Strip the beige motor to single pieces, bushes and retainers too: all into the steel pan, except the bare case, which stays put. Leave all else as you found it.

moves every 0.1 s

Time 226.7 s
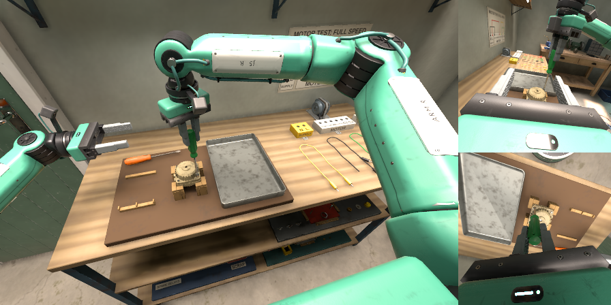C542 R474582351500600501432501427021e566531346 L428581356596500526526500404075e353599253

R501493499500489501500
R501487499500532501500
R501489498499552500500e497486496
R500495498499556500500e497484495
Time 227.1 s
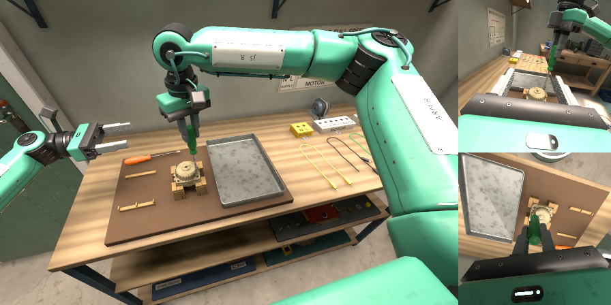C542 R474579351500600500417500444021e566528345 L428581356596500526526500404075e353599253

R500499499500556500500
R501499499500557501500
R501499500500557501500
R501499500500557500500e497488496
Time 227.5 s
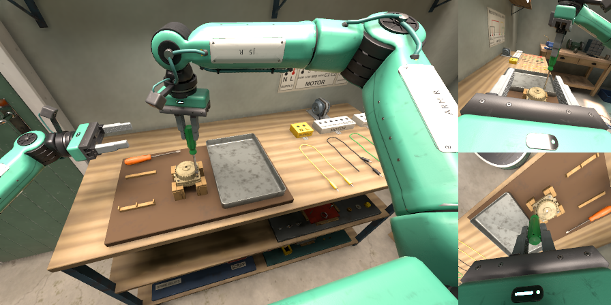C542 R474579351500600500403500525021e566523343 L428581356596500526526500404075e353599253

R500499499500556500500
R500499499500556500500
R501499500500557501500e498487494
R501498501500557501500
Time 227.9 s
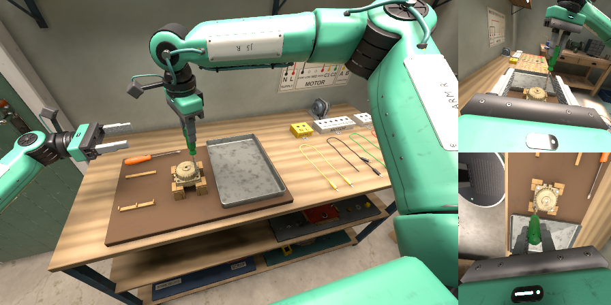C542 R473579351501600500453501588021e565517340 L428581356596500526526500404075e354599253

R502498500500556500500
R502499500500556500500e496485493
R501499500500557500500
R501499499500557500500
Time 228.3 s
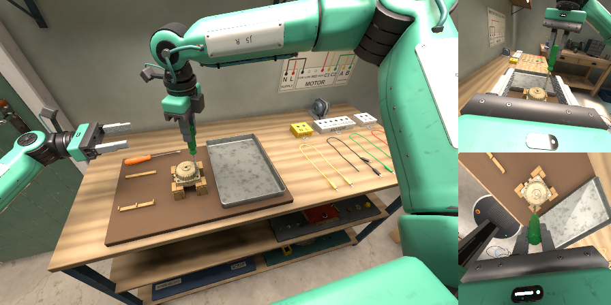C542 R473579351501600499534500594021e564510337 L428581356596500526526500404075e353599253

R502499499500557500500e496484490
R502499500500556501500
R503499500500556501500
R503499499500553500500
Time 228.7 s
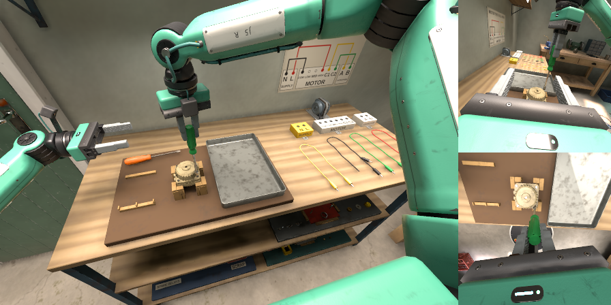C542 R473579351500600499593501537021e563503333 L428581356596500526526500404075e353599253

R502498499500534500500
hold
hold
R502500500500500500500
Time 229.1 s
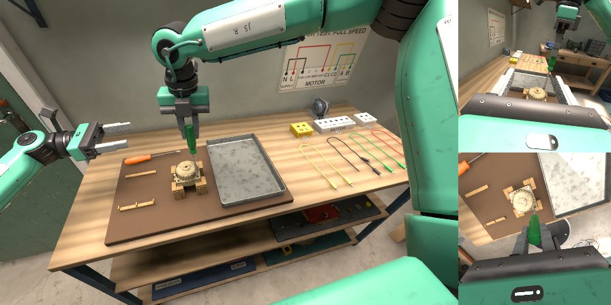C542 R473579351500600499600500508021e562500331 L428581356596500526526500404075e353599253

Re497499500
R501499499
hold
R501500499500504500500
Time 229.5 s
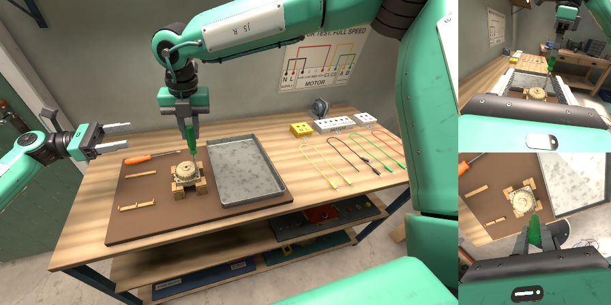C542 R473579351500600499600500508021e561500331 L428581356596500526526500404075e353599253

R502505499500525500500
R502510499500539500500
R502507499500510500500
R501502499500468500500
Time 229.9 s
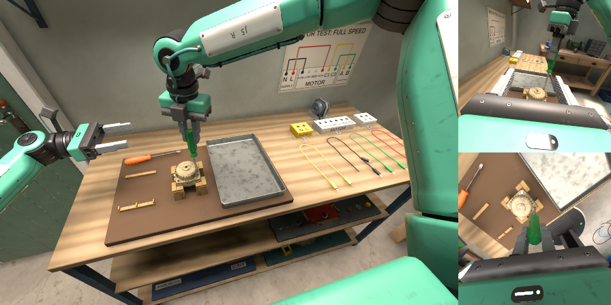C542 R474582351500600500598500479021e560498330 L428581356596499526526500404075e354599253

R501501499500447500500e506519513
R501500499500443500500
R501499498500443500500
R501499498500443500500e504520512
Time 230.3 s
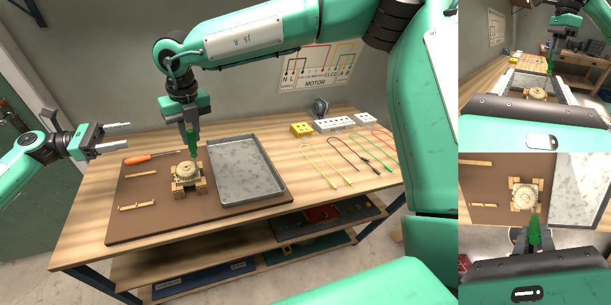C542 R473582351501600500582499557021e562506335 L428581356596500526526500404075e353599253

R500499498499443500500
R500499498499443500500
R501499498499443500500e503518510
R501499498499443501500
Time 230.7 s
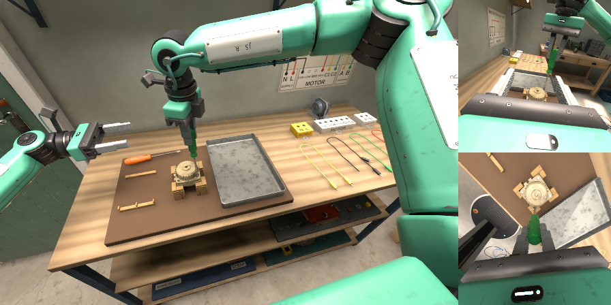C542 R473582351501600500513500599021e564513339 L428581356596500526526500404075e353599253

R501499498499443500500
R501499498500443500500e501516507
R502499498499444500500
R502499498499443500500
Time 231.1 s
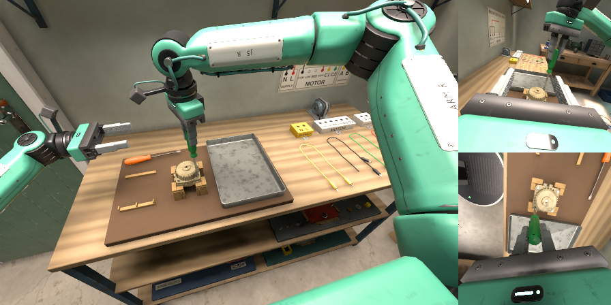C542 R473582351501600501435500576021e565519342 L428581356596500526526500404075e353599253

R502499498499443500500e501515506
R502499498500443500500
R502499498500443500500
R502499499499443500500e500512504
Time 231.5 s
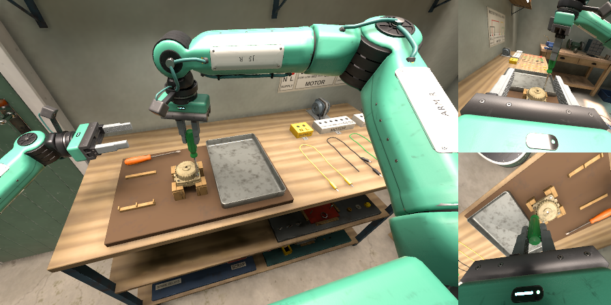C542 R474582351501600501400501501021e566525344 L428581356596500526526500404075e353599253

R502499499499443500500
R502499499500443500500
R501499499500443500500
R501498500499451500500e499510503
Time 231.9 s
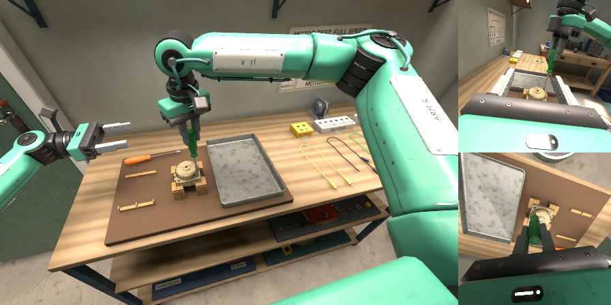C542 R474582351500600501433501426021e566530345 L428581356596500526526500404075e353599253

R501493499500491500500
R501487498500534501500
R500489497500554501500
R501496498499558500500e497486496
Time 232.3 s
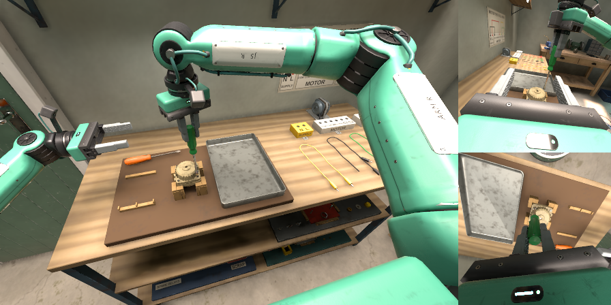C542 R474578351500600501416500446021e566527345 L428581356596500526526500404075e353599253

R501499500499559500500e497485495
R500499500500559500500
R500499499500559500500
R500498499500559501500
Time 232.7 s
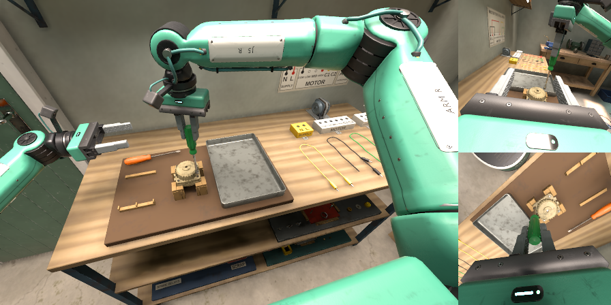C542 R473578350501600500405501530021e565521342 L428581356596500526526500404075e353599253

R501499500500559501500e498485494
R502499500500559500500
R501498500500559500500
R501499500500558500500
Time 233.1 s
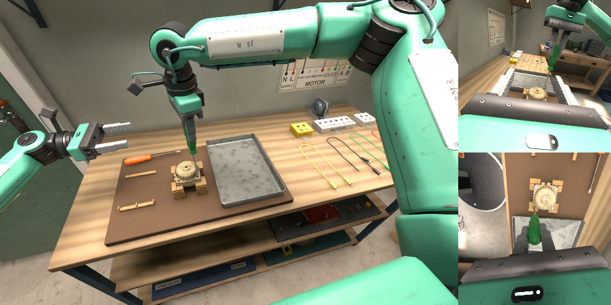C542 R473578351501600500462501592021e565515340 L428581356596500526526500404075e353599253

R501499500500558500500e496485493
R501499500500559501500
R502499499500559501500
R503499499500559500500e495483490
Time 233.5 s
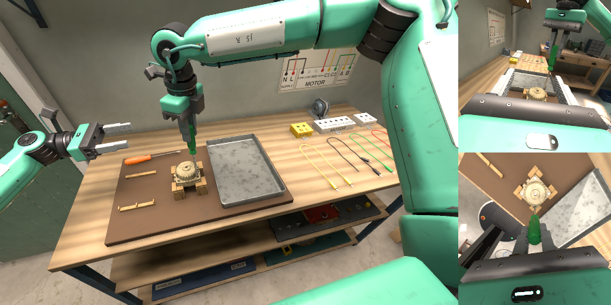C542 R473579351500600499545501589021e564509336 L428581356596500526526500404075e354599253

R502498500500559500500
R501498500500559500500
R502499500500558500500e492482488
R503499499500558500500
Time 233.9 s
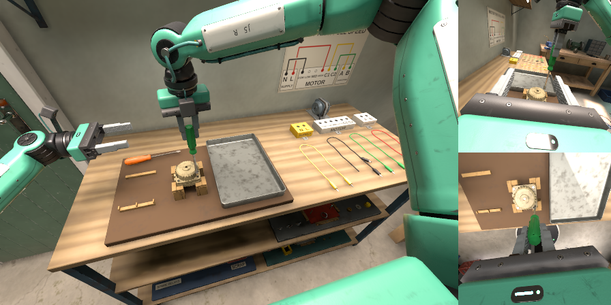C542 R473579351500600499597500523021e561500331 L428581356596500526526500404075e353599253

R503499499500559500500
R502499499500559500500
R502498499500559501500e487479482
R502498499500555501500e489483485
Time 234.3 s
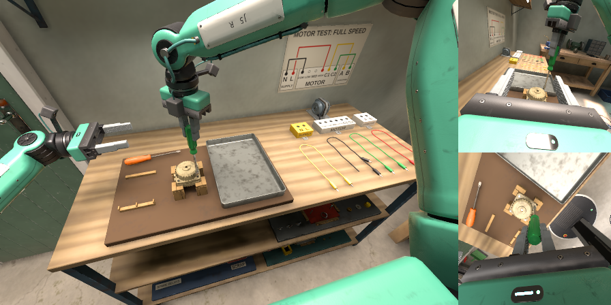C542 R474579351499600500580500440021e558491324 L428581356596500526526500404075e353599253

R502498499500534500500
R502500499500512500500
R501500500500502500500
R501499499
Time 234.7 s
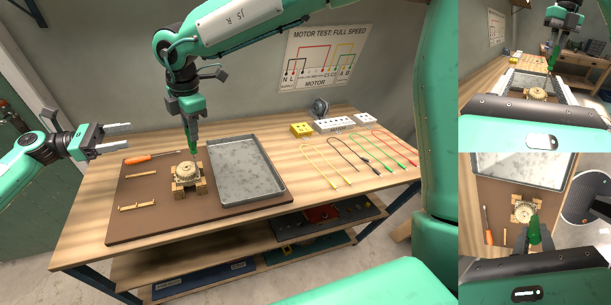C542 R474579351499600500558500419021e556489321 L428581356596500526526500404075e354599253

R501500498500504500500
R502505498500525500500
R502510499500539500500
R502508499500509500500
